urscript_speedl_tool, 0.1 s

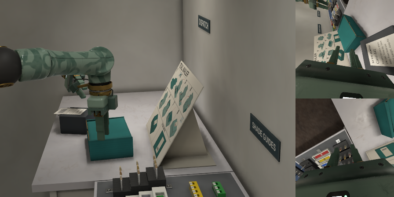R -145 450 1234, 0 100 0, 18 0 98, 36. L -269 447 1711, 50 43 -75, -24 90 36, 32. Base. Camera 610, -1 27 96, 100 3 0

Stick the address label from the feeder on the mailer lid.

speedl(in_tool([0.004, 0.004, 0.003, 0.00, 0.00, 0.00]), a=5) # right
rq_move(172) # right
speedl(in_tool([0.000, 0.000, 0.000, 0.00, 0.00, 0.00]), a=5) # left
rq_move(181) # left
set_base([-0.071, -0.069, 0.42])
